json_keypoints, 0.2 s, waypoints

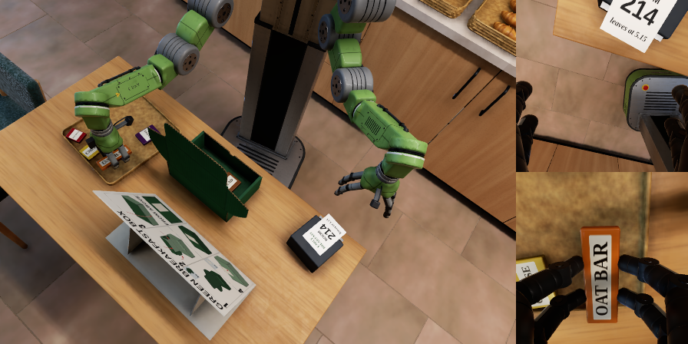R 571 -313 56, 0 0 -100, 38 93 0, 29, tips 18 -23 146, 18 22 146, -18 22 146, -18 -24 146. L 405 426 172, 0 0 -100, 0 -100 0, 126, tips 18 74 147, 18 -74 147, -18 -74 147, -18 74 147. Base. Camera 966 220 1084, -47 -10 -88, -41 90 12
{"right": {"points": [570.9, -313.2, 175.9, 561.8, -336.3, 56.0, 580.4, -290.6, 55.9], "thumb": [18.4, -23.2, 146.2], "index": [18.4, 22.1, 145.8], "middle": [-18.4, 21.9, 145.7], "ring": [-18.4, -23.5, 145.8]}, "left": {"points": [405.5, 426.1, 292.5, 405.1, 353.0, 172.5, 405.1, 499.1, 172.4], "thumb": [18.4, 74.0, 146.6], "index": [18.4, -74.1, 146.5], "middle": [-18.4, -74.1, 146.5], "ring": [-18.4, 74.1, 146.5]}, "base": [0.0, 0.0, 0.000]}

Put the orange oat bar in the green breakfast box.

{"right": {"points": [568.5, -312.3, 223.2, 561.6, -328.4, 103.3, 574.6, -296.6, 103.2], "thumb": [18.4, -15.5, 144.0], "index": [18.4, 11.0, 142.7], "middle": [-18.4, 10.9, 142.5], "ring": [-18.4, -12.6, 142.9]}, "left": {"points": [405.1, 426.4, 292.4, 404.9, 353.3, 172.4, 404.9, 499.4, 172.4]}, "base": [0.1, 0.0, 0.000]}
